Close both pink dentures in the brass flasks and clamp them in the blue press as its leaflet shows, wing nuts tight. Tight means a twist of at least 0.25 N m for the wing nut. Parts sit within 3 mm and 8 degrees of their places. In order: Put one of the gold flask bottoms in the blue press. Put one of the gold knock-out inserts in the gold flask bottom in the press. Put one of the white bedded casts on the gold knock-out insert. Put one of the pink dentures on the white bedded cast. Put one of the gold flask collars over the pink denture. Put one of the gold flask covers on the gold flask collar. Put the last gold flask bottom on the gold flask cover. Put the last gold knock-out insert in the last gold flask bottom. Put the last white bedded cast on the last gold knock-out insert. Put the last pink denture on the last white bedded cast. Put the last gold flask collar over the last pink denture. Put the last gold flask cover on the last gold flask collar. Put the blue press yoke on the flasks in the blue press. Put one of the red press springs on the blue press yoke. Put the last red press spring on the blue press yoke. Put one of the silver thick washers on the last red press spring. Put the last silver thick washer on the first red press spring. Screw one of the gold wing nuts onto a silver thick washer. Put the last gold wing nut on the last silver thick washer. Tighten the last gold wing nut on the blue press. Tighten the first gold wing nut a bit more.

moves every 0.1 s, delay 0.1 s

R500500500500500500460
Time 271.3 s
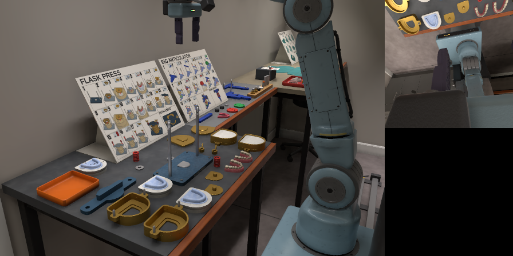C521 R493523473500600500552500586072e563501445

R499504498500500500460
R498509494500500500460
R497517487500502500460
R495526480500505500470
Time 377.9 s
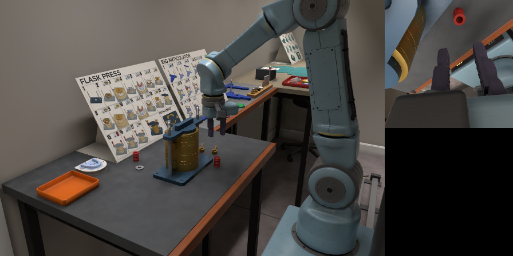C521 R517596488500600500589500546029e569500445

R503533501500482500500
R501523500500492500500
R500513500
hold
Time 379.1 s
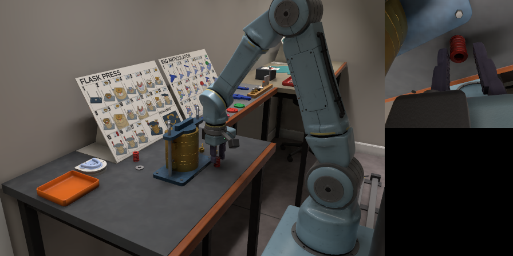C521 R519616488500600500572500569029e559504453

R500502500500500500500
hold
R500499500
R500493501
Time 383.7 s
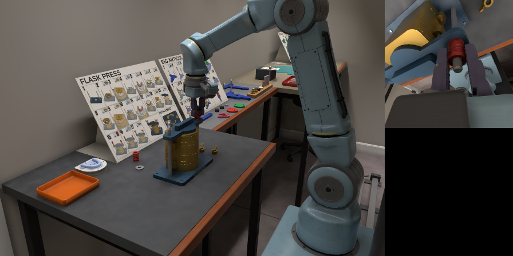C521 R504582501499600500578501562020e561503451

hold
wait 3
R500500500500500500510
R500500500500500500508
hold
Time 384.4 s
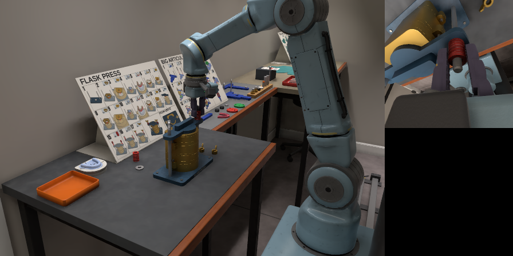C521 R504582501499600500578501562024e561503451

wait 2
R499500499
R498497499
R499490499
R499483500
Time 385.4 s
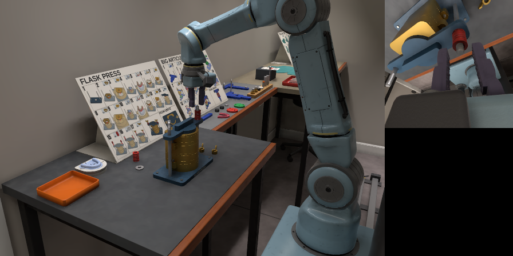C521 R502573502499600500578501562028e562503451

R450518505500497499500
R445528502500496500500
R445536497500496500500
R447542494500497500500
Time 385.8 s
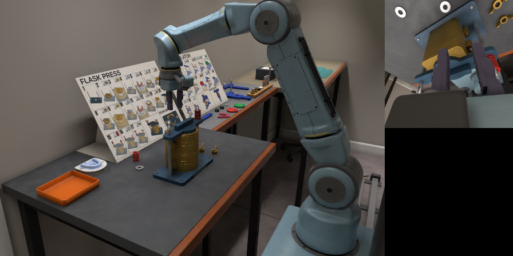C521 R482578504500600500575500566028e546510458

R451547491500497500500
R457547490
R464545490
R473538492
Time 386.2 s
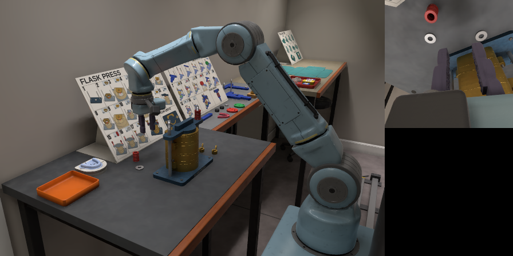C521 R461597500501600499572500569028e528523463

R485528495
R493519497
R498509499
hold
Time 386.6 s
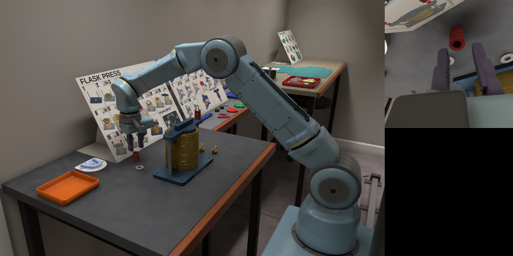C521 R453610498501600500572500569028e520530464

R501500500
hold
R500502500
R500507500
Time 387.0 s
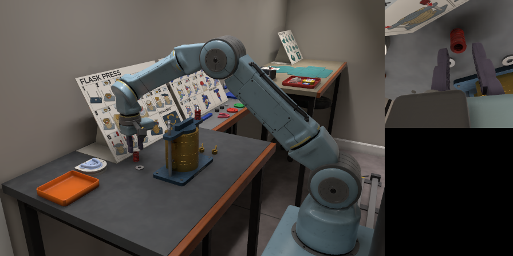C521 R453611498501600500572500569028e520530464

R500513500
R501514501
R502511501500500501472
R502506501
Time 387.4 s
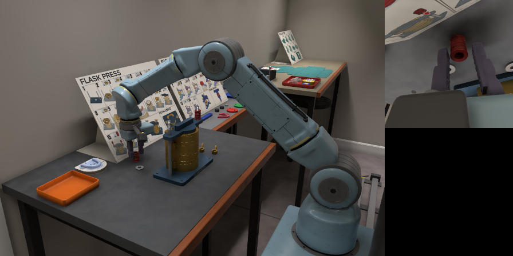C521 R453615498501600500572500569028e518532464

hold
hold
hold
hold
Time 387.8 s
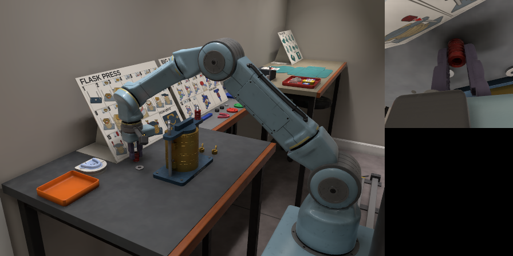C521 R453617498500600500572500569019e519532465

R499498500
R499492500
R500482500
R499468500
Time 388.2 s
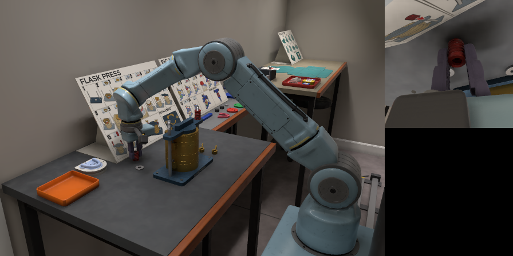C521 R453616498500600500572500569018e519531465

R499458498500502499500
R503448494500503499500
R510443487500503500500
R521446479500503500500
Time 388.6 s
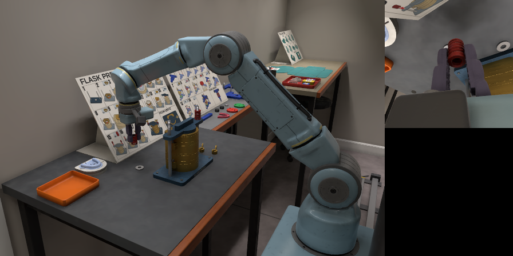C521 R453598497500600500574500567018e523526461

R529454471500503500500
R535460465500503500500
R538466462500503499500
R538473461
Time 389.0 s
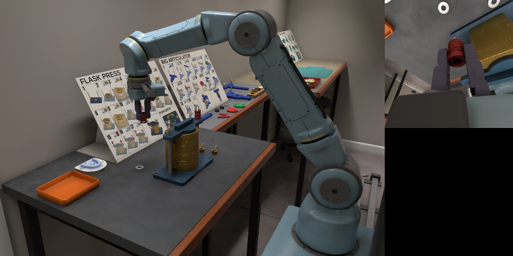C521 R465578486499600500577501564018e538513452

R537478463
R530486470
R522494478
R512503488
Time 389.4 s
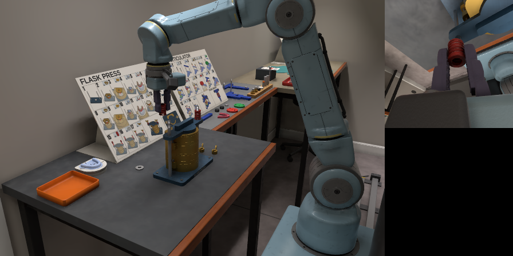C521 R480568470500600500578500562018e555503442

R505507496
R500506499
hold
hold
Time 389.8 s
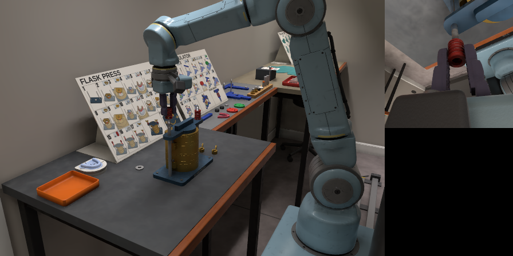C521 R483569467500600500578500562018e558502441

hold
R500501500
R501503500
R501505500499500500500
R500505500
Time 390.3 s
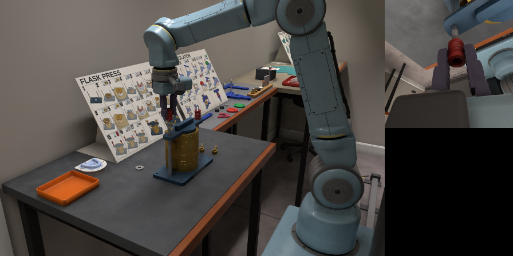C521 R483570467500600500578500563018e558502441

R500506500
R500506500
R500505500
R500505500
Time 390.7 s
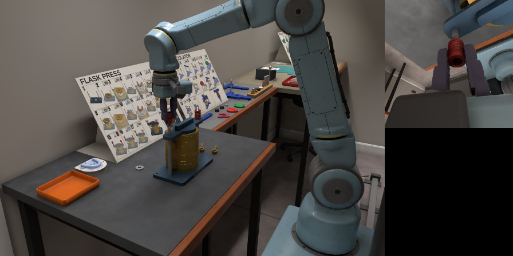C521 R483573467500600499578500563018e557502441

R500505500
R500506500
R500506500
R500505500
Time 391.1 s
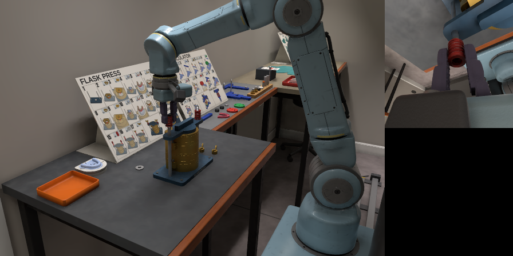C521 R483575467500600499578500563018e557503441

R500505500
R500506500
R500506500
R500505500
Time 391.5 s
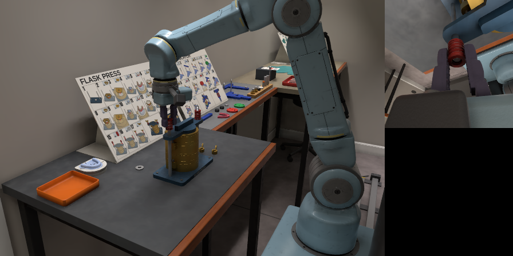C521 R483578467500600499578500562018e556503441

R500505500
R500506500
R500506500
R500505500
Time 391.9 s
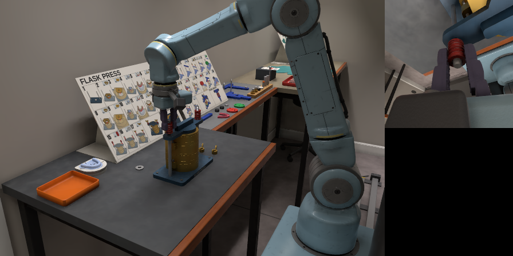C521 R483580467500600499578500562018e555503442

R500505500
R500505500
R500503500
R500500500
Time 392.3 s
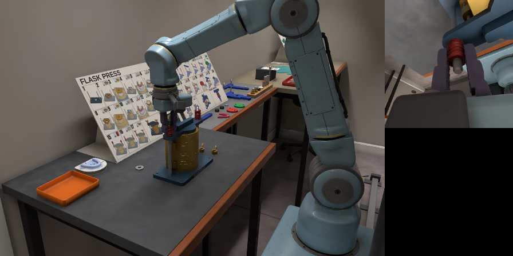C521 R483582467500600499578500562018e555503442

hold
hold
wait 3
R500500500500500500510
R500500500500500500509
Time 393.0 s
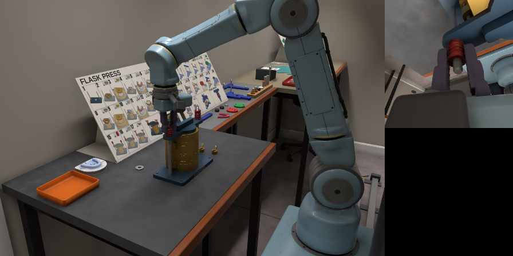C521 R483582467500600499578500562019e555503442

hold
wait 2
R499499499
R499497498
R499491499
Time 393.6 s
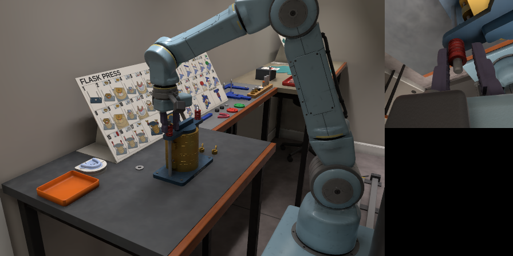C521 R483582467500600499578500562028e555503442

R499485501
R497482503
R491486508500500500506
R482495516
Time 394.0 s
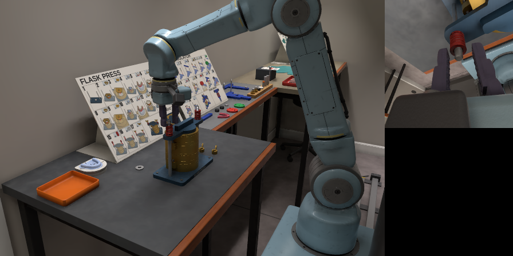C521 R483576467500600499578500562028e556503442

R473506524
R467518528
R464529528
R465540523
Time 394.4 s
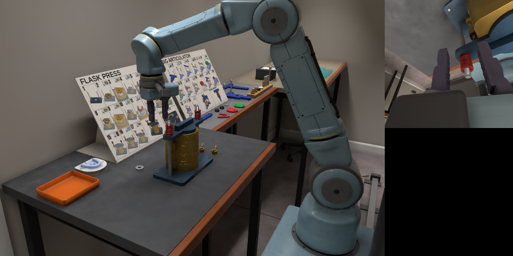C521 R472578476501600499578500563034e544508447

R470548516501500501500
R477553507
R484552501
R492547499
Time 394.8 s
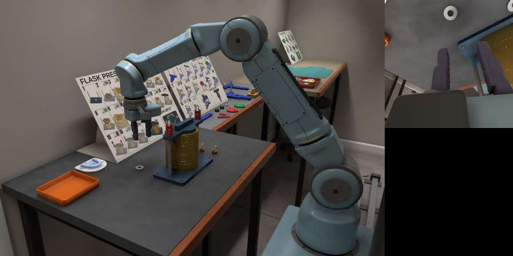C521 R459597484501600500578500563034e529519453

R498538499
R501526499
R500516499
hold
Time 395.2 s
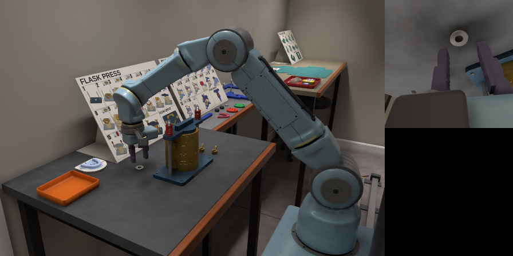C521 R457614484500600500578500563034e522524456

R500501500
hold
hold
R500505500
